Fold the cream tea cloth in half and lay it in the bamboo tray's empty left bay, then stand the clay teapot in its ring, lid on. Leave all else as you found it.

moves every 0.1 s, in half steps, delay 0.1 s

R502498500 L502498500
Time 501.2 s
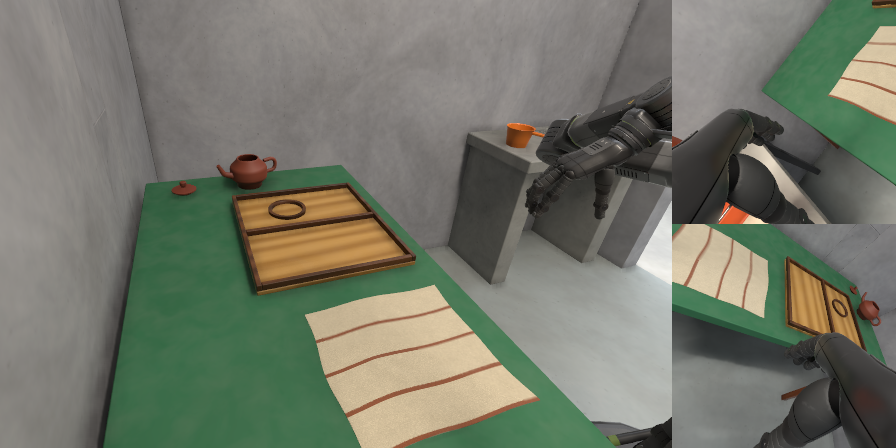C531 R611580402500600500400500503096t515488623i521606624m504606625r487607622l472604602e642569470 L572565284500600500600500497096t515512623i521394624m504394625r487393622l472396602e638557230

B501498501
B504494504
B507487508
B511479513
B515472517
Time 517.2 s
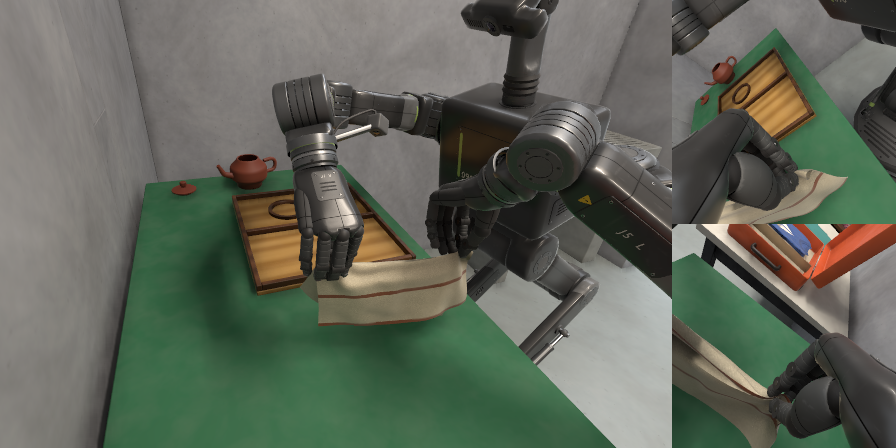C531 R504579351500600499535499406000t515534623i523546624m504546625r488547622l472549609e498547449 L551579369499600502535502406000t515463624i520452625m504455625r488453622l472451610e617569316

hold
hold
hold
hold
hold
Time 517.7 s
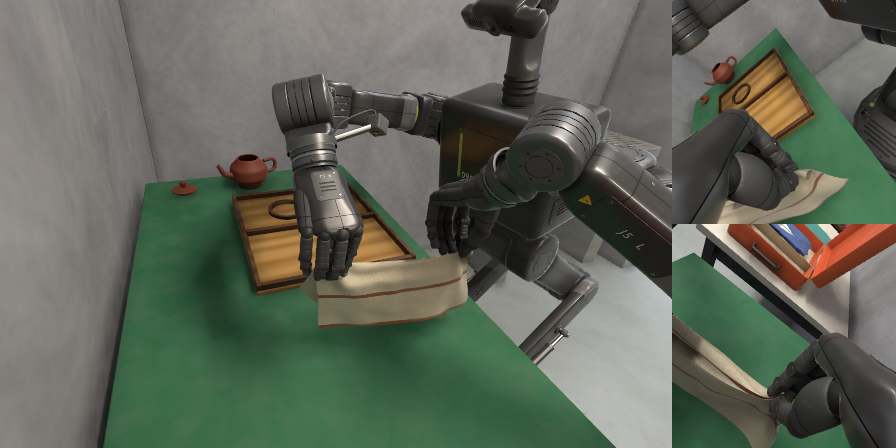C531 R504579351500600499535499406000t515534623i523546624m504546625r488547622l472549609e498547449 L551579369499600502535502406000t515463624i520452625m504455625r488453622l472451610e617569316

hold
hold
hold
hold
hold
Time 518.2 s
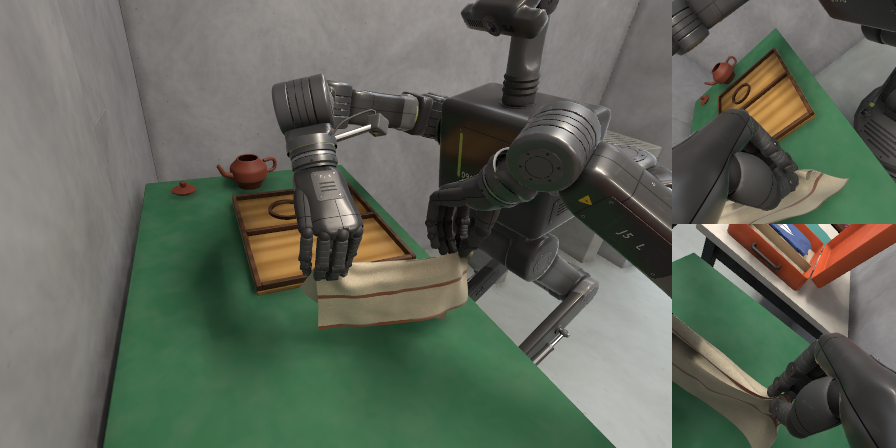C531 R504579351500600499535499406000t515534623i523546624m504546625r488547622l472549609e498547449 L551579369499600502535502406000t515463624i520452625m504455625r488453622l472451610e617569316

hold
hold
hold
hold
hold
R492498515 L492498515
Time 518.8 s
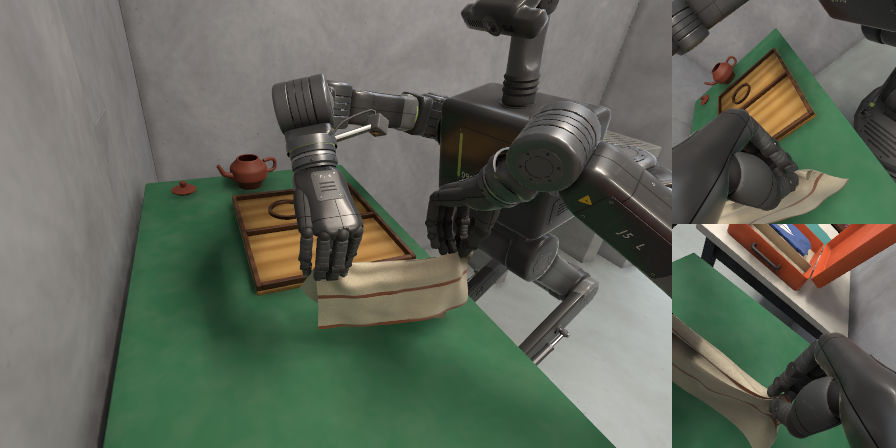C531 R504579351500600499535499406000t515534623i523546624m504546625r488547622l472549609e498547449 L551579369499600502535502406000t515463624i520452625m504455625r488453622l472451610e617569316

R481498528 L480498532
R464500552 L463500558498502500500
R454502571 L451502581
R446506585500502500500e463508574 L443504594498502500500e403492521
R446510587e465510579 L443508598496500500500
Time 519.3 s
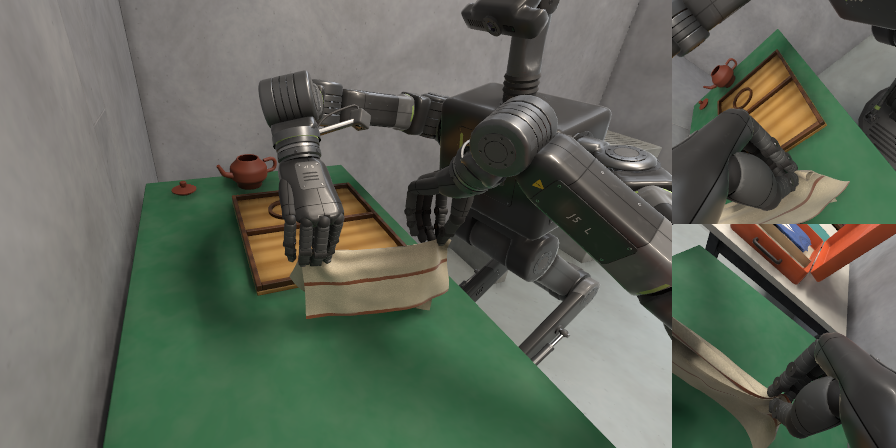C531 R496580363500600499535499406000t515534623i523546624m504546625r488547622l472549609e492549461 L542580382500600501534501406000t515463624i520452625m504455625r488453622l472451610e601569319

R452520583498502498500e469518579 L450520591494500499500
R461532580494500497500 L458534586492500497500
R467540577491500495500 L465542579490500497500
R472544573487500494500 L471544575486500496500
R474544574485500494500 L474542574484500496500
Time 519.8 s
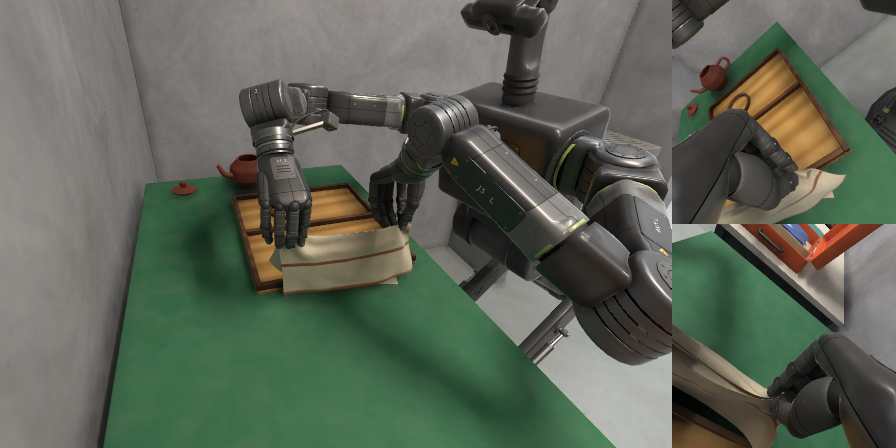C531 R487587380502600494534494406000t515534623i523546624m504546625r488547622l472549609e486554477 L532587400503600495534494406000t515463624i520452625m504455625r488453622l472451610e585568325

R476538574485500494500 L476538574484500496500
R478536572485500494500e497540584 L478534570486500496500
R478534568487500494500 L478532568486500496500
R479532562489500495500 L479532562486500496500
R482528556488498497500 L481530558488500497500
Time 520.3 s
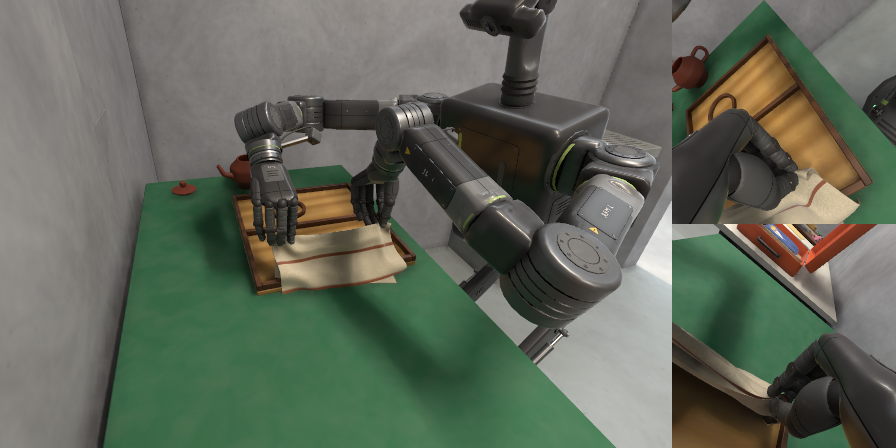C531 R480597398507598481533480408000t515534623i523546624m504546625r488547622l472549609e484566502 L526597417507598481533480408000t515463623i520452625m504455625r488453622l472451610e565567340

R482528554490498497500 L484528553490500497500e456492547
R484528553490500497500 L484526551490500497500
R484526551491500495500 L484526551490500499500
R484528549491500495500 L484528551490500497500
R485526547490500497500 L484526549492500497500
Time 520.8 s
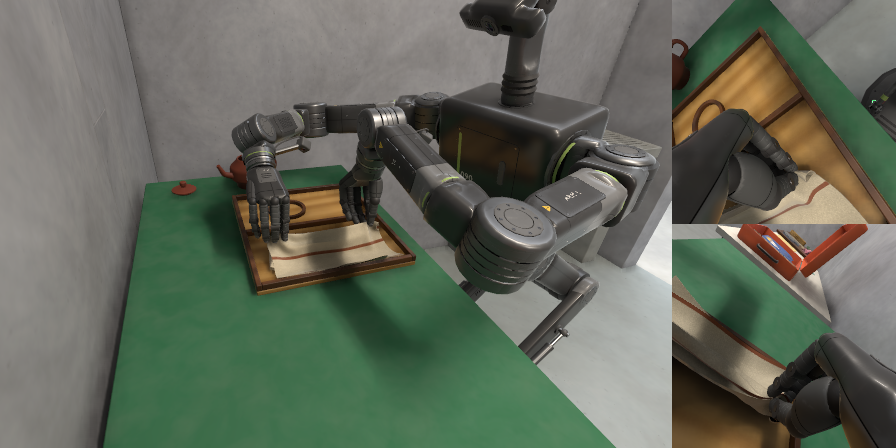C531 R476604410510596472533471410000t515534623i523546624m504546625r488547622l472549609e488574515 L521604430510596473532471410000t515463623i520452625m504455625r488453622l472451610e555566352

R485524545492500497500 L487524545492500497500
R490518535494500497500 L490518535494500499500
R493512523496500498500 L495512524494500499500
R499504512 L499504510
Re502496504 L502500504
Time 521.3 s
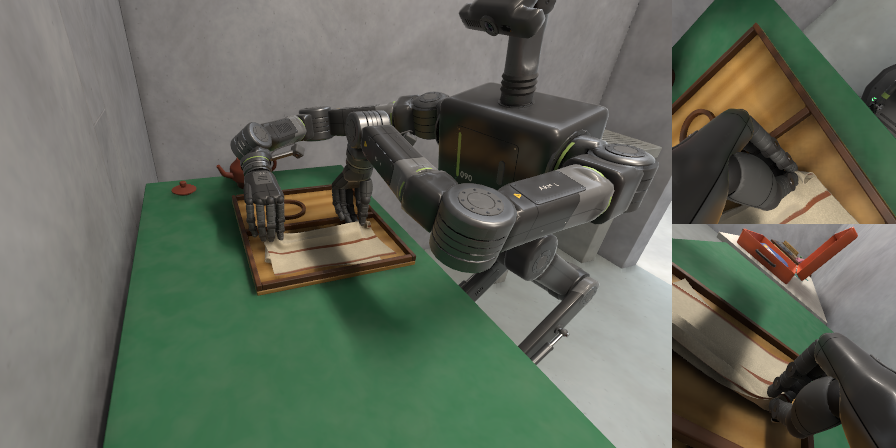C531 R473608417512594468532466412000t515534623i523546624m504546625r488547622l472549609e490577522 L519608437512594467532465412000t515463623i520452625m504455625r488453622l472451610e550566360

R502498500 L502498500
hold
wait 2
L502498498
R504498496 L504498496
hold
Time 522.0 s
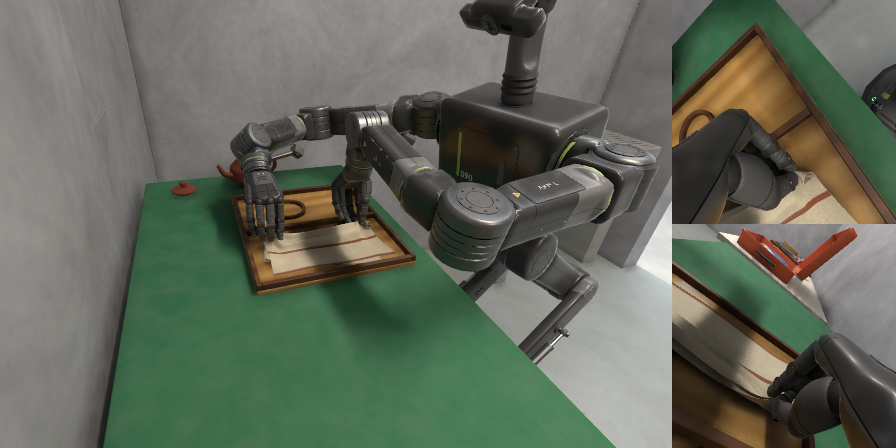C531 R473609417512594468532466412000t515534623i523546624m504546625r488547622l472549609e490577522 L519608437512594468532465412000t515463623i520452625m504455625r488453622l472451610e550566360

R504498496
hold
hold
R502486500502500502500 L502488500504500502500
R502474502506500503500 L502476502508500503500
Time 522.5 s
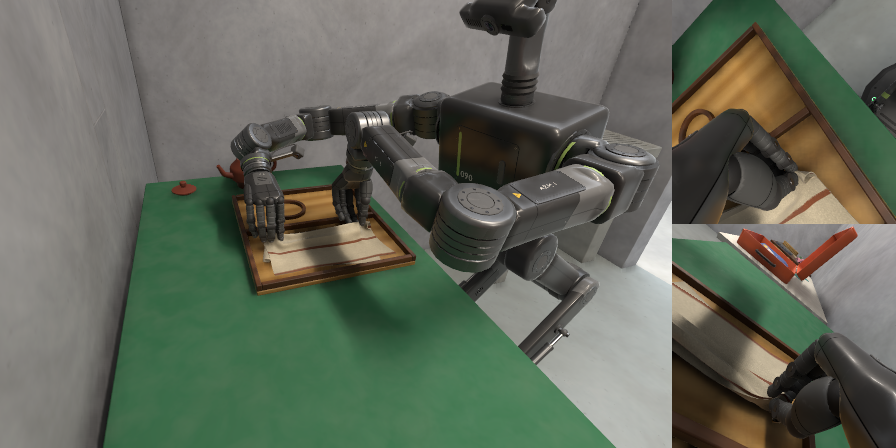C531 R473609417512594468532466412000t515534623i523546624m504546625r488547622l472549609e490577522 L519608437512594468532466412000t515463623i520452625m504455625r488453622l472451610e550566360

R502454504513500506500 L502456504513500506500
R499440508519500506500 L499440508517500506500
R496428514521500508500 L497428512521500508500
R494426519521500508500e491448489 L496426520521500508500
R493424529519500508500e494448495 L493426529519500506500
